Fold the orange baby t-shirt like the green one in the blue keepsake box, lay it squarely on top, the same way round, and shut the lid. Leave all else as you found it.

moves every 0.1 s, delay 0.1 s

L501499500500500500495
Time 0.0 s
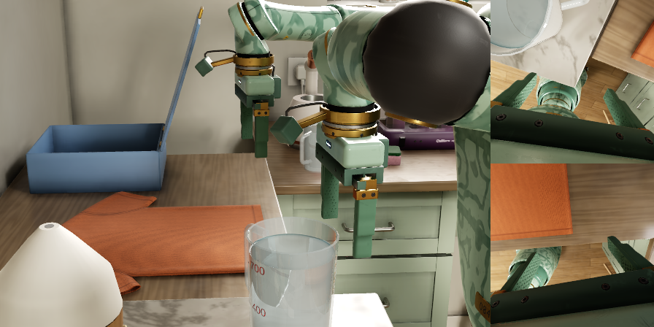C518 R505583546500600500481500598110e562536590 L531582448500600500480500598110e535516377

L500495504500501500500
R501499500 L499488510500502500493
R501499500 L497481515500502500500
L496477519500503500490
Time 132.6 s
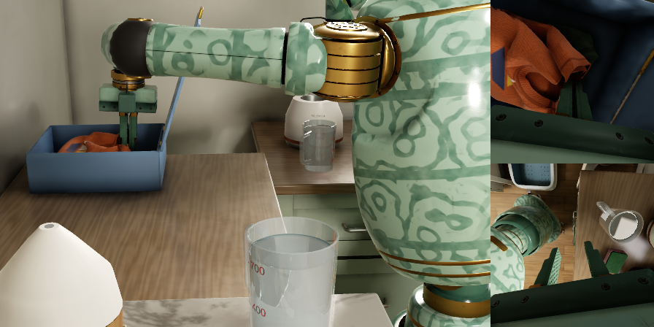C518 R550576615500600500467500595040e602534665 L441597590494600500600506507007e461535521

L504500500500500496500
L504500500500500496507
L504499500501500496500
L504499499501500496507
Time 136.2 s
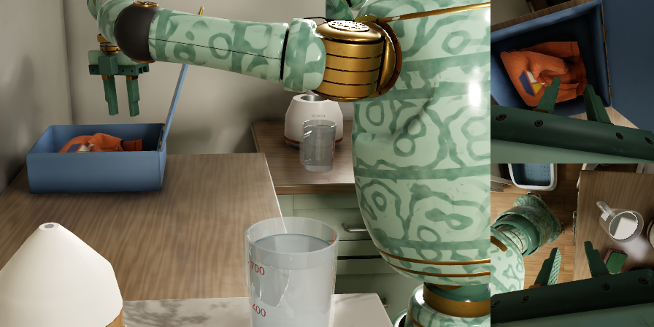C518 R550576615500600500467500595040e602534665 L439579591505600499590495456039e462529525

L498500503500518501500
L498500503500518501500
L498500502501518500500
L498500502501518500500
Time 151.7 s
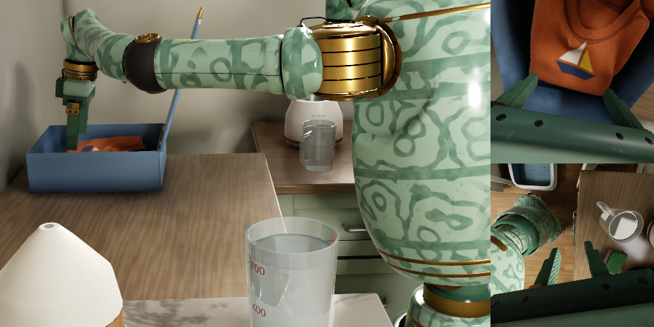C518 R550576615500600500467500595040e602534665 L415591590486599499507500400107e464542532

L506479498501497499500
L507480497501497499500
L508480496500498499500
L508482496500498498500
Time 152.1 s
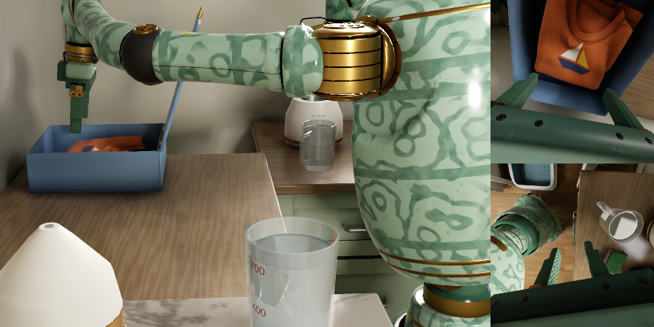C518 R550576615500600500467500595040e602534665 L417582589487599500511501401107e463538530

L508483496500497498500
L508485497
L506488498500499500500
L503493498
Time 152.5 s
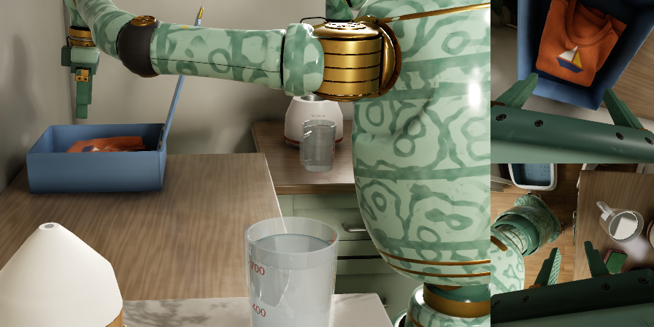C518 R550576615500600500467500595040e602534665 L420575588489599499515501401107e463535528

hold
hold
hold
L504503500500498499500
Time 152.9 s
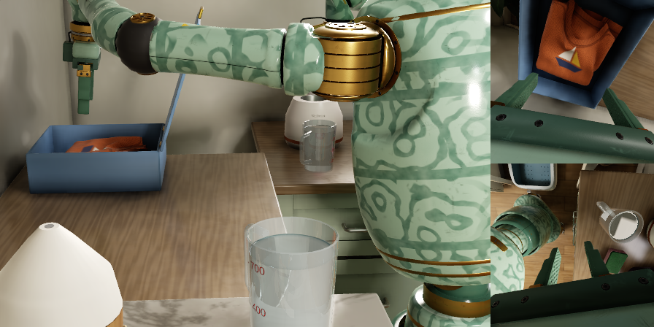C518 R550576615500600500467500595040e602534665 L421574587489599499515501401107e462534527

L507506501500496498500
L507508501500495498500
L507508501501495499500
L507508500501496499500
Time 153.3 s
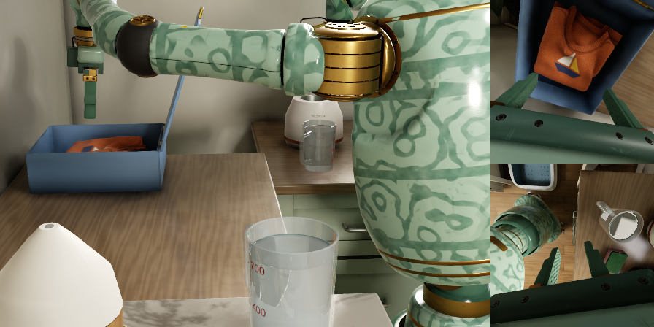C518 R550576615500600500467500595040e602534665 L423577588491600499521501402107e462535527

L507508500500496499500e499500497
L506509501500496499500
L505509501501496498500
L505509500501496498500
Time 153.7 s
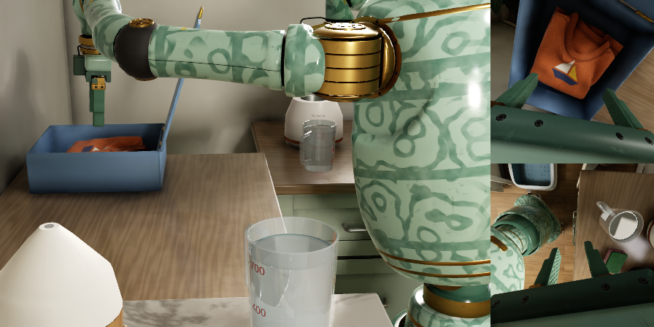C518 R550577615500600499467500595040e602534665 L426581588493600499527501404107e462536525

L505509500501495499500
L505509500500495499500
L504509500500496499500
L504509501501496498500
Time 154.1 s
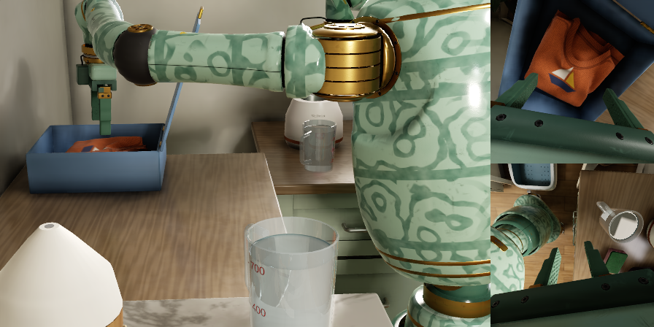C518 R550576615500600500467500595040e602534665 L428585588495600499534501406107e462538524

L503510500501496498500
L502511500500497499500
L502511500500498499500
L502512500
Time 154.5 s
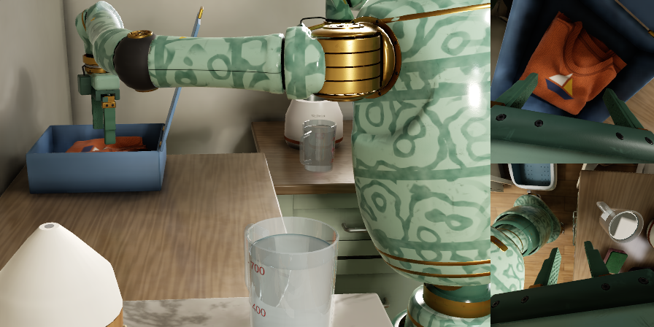C518 R550576615500600500467500595040e602534665 L429590589497600500539501408107e462540524

L502513499500499499500
L502514500
L501513500500500499500
L501512499500500499500
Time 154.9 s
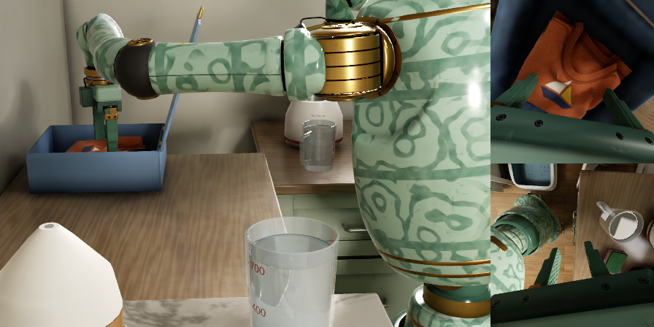C518 R550576615500600500467500595040e602534665 L430596589498600499540500408107e462543524

L501509500
L501506500501499499500
L501504500
L500502499
